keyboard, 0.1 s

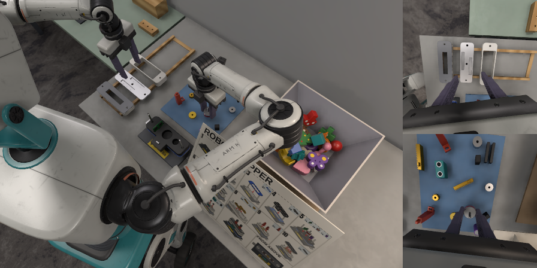R -31 852 491, 0 100 0, 71 0 -71, 35. L -317 768 643, 0 100 0, 53 0 85, 70. Base. Camera 900, -6 90 42, 100 7 0

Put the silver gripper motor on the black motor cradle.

R> a10 r8 s3 q1 x35
